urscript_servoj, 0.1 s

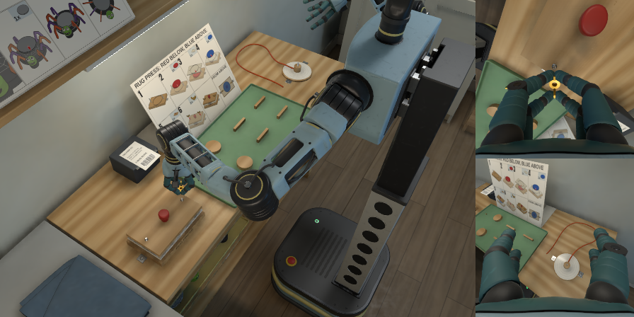R joints -17 31 45 131 81 -84 63, 417 -350 299, 69 46 -56, 52 -85 -5, 112, tips 19 -66 131, 19 66 131, -19 66 131, -19 -66 131. L joints 19 70 -29 99 -110 84 54, 425 421 105, 0 0 -100, 81 58 0, 0, tips 19 6 130, 19 -7 131, -19 -7 131, -19 7 131. Torso joints 769. Base. Camera -142 972 1141, 36 -54 -76, -83 -55 0
servoj([-0.2888, 0.5454, 0.7855, 2.2935, 1.4137, -1.4678, 1.0993]) # right
rq_move(0) # right
set_thumb([0.019, -0.066, 0.131]) # right
set_index([0.019, 0.066, 0.131]) # right
set_middle([-0.019, 0.066, 0.131]) # right
set_ring([-0.019, -0.066, 0.131]) # right
servoj([0.3324, 1.2265, -0.5119, 1.7268, -1.9212, 1.4673, 0.9381]) # left
rq_move(255) # left
set_thumb([0.019, 0.006, 0.130]) # left
set_index([0.019, -0.007, 0.131]) # left
set_middle([-0.019, -0.007, 0.131]) # left
set_ring([-0.019, 0.007, 0.131]) # left
set_torso([0.769])
set_base([0.000, 0.000, 0.0000])

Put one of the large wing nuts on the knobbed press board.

servoj([0.2804, 1.2695, -0.5028, 1.7249, -1.8956, 1.4136, 0.9178]) # left
set_thumb([0.019, -0.012, 0.120]) # left
set_index([0.019, 0.022, 0.111]) # left
set_middle([-0.019, 0.021, 0.112]) # left
set_ring([-0.019, -0.021, 0.113]) # left
set_base([0.000, 0.000, -0.0003])
